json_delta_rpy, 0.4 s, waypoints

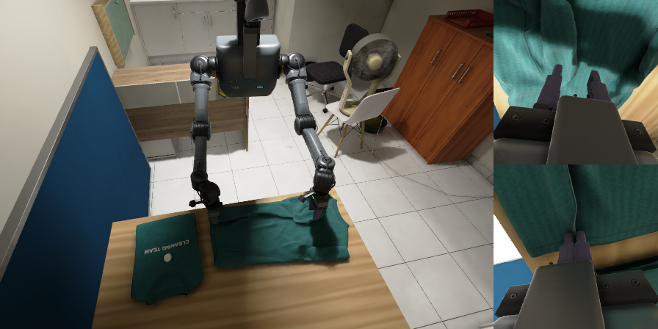R 687 -212 810, 9 1 -100, 99 11 9, 5. L 717 252 873, 13 1 -99, 99 10 13, 40. Base. Camera 1256 -118 1838, -66 6 -75, 9 100 1

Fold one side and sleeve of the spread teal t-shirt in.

{"right": {"position": {"x": -0.1, "y": 0.1, "z": -0.1}}, "left": {"position": {"x": -24.4, "y": 51.6, "z": 3.8}, "rotation": {"roll": 0.4, "pitch": -1.5, "yaw": 0.4}}, "base": {"forward": 0.5, "left": 0.1, "turn_left": 0.0}}
